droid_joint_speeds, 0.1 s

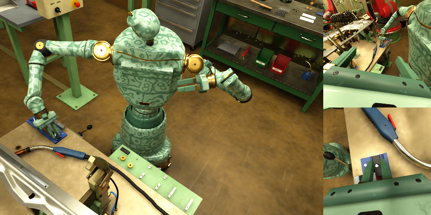R joints 57 91 -83 97 -56 42 -100, 406 -456 711, 30 49 -82, 85 -52 0, 20. L joints 48 66 3 135 -68 74 -69, 363 166 1129, 10 -95 -29, -91 3 -41, 110. Torso joints 207. Base. Camera 1219 66 1824, -71 3 -70, -7 99 11

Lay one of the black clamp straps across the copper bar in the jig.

[0.00, 0.00, 0.00, 0.00, 0.01, 0.01, -0.02, 0.69, 0.00, 0.00, 0.01, 0.00, 0.00, 0.00, 0.00, 0.00, 0.000, 0.000, 0.000, 0.00]
